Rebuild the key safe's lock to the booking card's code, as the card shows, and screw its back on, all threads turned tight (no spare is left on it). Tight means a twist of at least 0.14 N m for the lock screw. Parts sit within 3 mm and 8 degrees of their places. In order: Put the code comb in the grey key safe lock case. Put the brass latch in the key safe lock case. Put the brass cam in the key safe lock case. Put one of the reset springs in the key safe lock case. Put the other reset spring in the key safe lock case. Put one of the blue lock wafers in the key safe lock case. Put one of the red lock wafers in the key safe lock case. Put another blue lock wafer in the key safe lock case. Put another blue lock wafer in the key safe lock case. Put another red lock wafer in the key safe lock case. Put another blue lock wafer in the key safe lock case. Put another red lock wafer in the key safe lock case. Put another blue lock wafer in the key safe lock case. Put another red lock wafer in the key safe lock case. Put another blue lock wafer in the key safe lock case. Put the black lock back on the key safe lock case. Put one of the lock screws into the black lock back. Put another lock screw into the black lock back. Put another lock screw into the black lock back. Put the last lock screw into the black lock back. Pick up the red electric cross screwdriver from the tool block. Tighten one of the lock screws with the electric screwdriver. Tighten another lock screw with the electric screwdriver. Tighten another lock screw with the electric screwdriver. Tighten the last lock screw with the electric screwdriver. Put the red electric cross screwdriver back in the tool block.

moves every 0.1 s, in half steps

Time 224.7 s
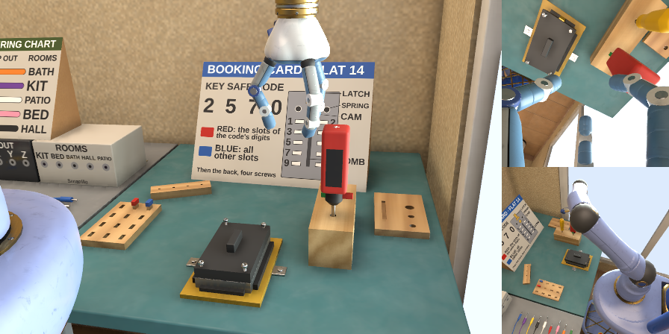C521 R516545420499600500598501479064t500460646i534520646m466520646e437460412

R592484539e575546511
R579506534
R560512529501498498500
R533510515
R512504507
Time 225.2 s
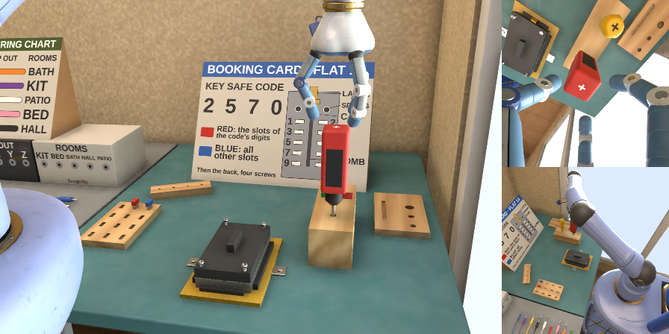C521 R532546427500600499598500480064t500460646i534520646m466520646e452470414

hold
hold
R499516497502504501500
R498534495502506501500
R500550496502504501500
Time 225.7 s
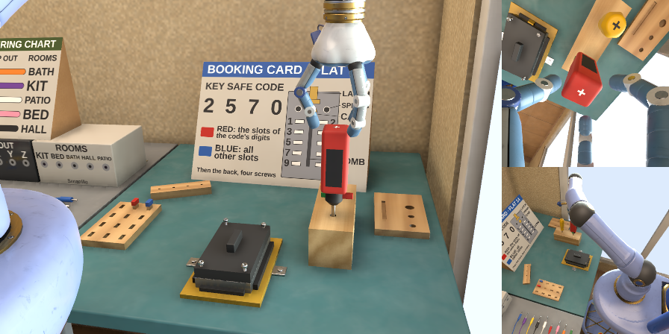C521 R532550426499600500597501477064t500460646i534520646m466520646e453471414

R500556500
R500560500
R498560499e506530513
R498550499
R500540500
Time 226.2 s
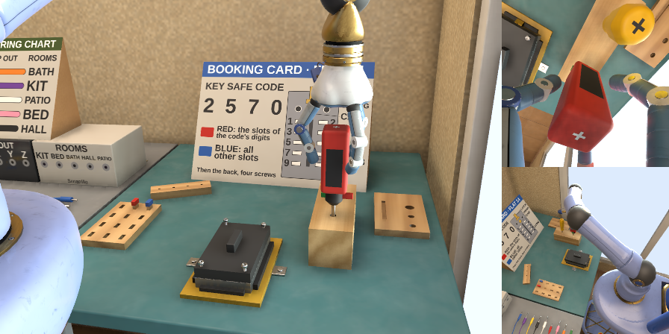C521 R532564426499600501597501477064t500460646i534520646m466520646e455477417

R500526500
R500514500
hold
hold
R500500500t500503500i498499500m502499500
Rt500505500i496498500m504498500
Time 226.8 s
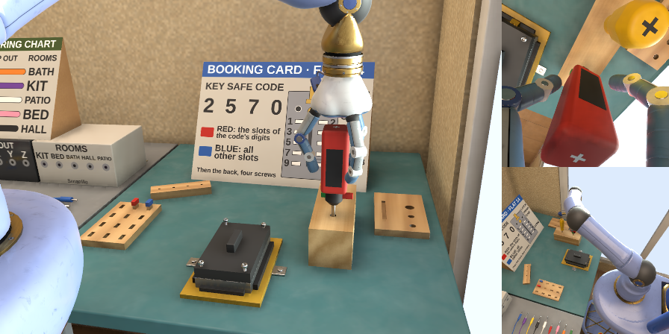C521 R532568426499600501597501477063t500461646i534520646m466520646e455479417

hold
Rt500505500i496498500m504498500
Rt500505500i496498500m504498500
Rt500505500i496498500m504498500
Rt500499500i496498500m503498500
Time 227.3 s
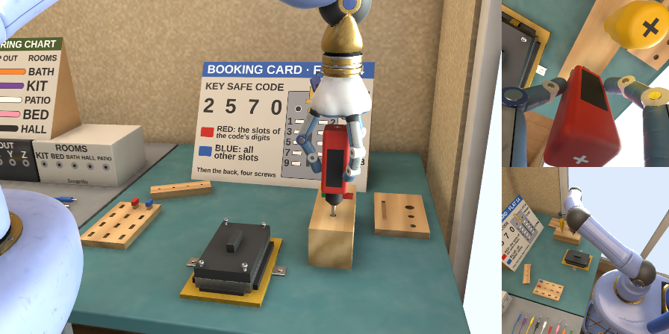C521 R531568426499600501597501477049t500468647i528517647m472517646e455479417

Ri501500500m503498500
Rt500498500i501500500m503498500
Rt500506498i493496498m506497498
Rt500519494i477487491m520488491
Rt500529487i465480479m532481480
Rt500531485i462478475m536479476
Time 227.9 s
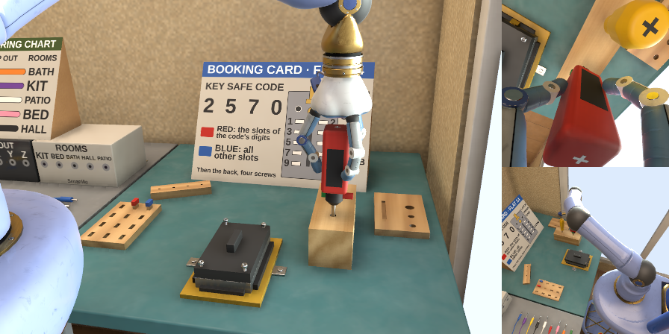C521 R532568426499600501597501477044t500469646i527516646m475514646e455479417

Rm536481476
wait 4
R500496500
hold
hold
R499472497
R501450498
R500440500
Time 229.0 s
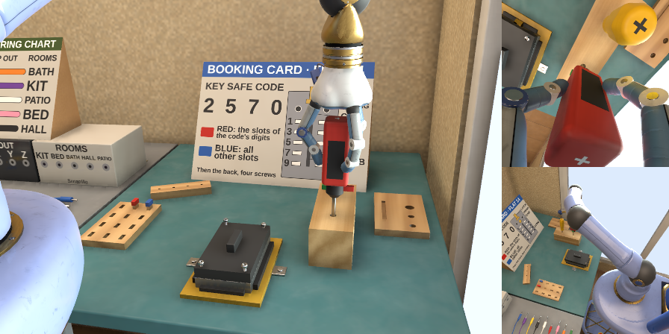C521 R532563426499600501597501477043t500470645i527516646m476513645e455476416

R500438500
R498438499
R496442500e489482495
R477452504t500529486m536482476
R451464508498498499500
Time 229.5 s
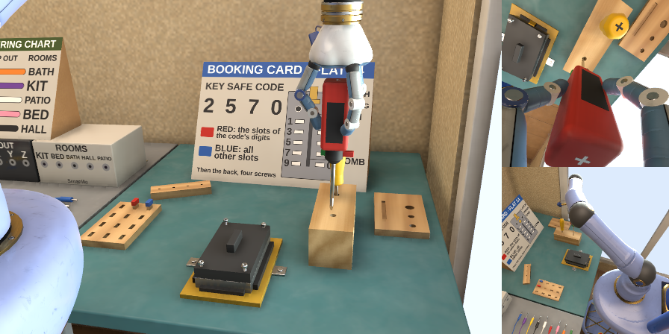C521 R531549426500600501597501477043t500470645i527516646m476514645e451470414

R422480511
R406494514496498498500
R399508515496498498500
R406518514496498498500e418484506
R429526510e441498508
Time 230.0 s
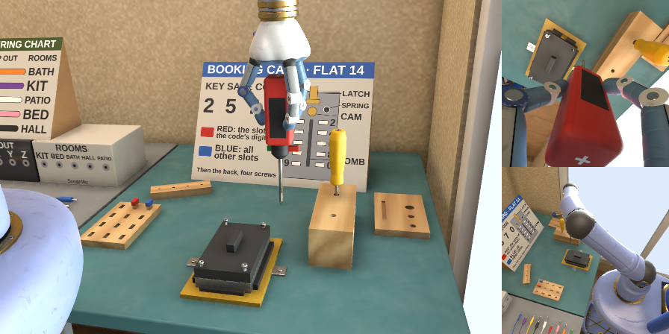C521 R507548430502600499598498479043t500470645i527516646m476514645e429462415

R455530505
R477524504
R491514501
hold
R501500498i462478474m536483476
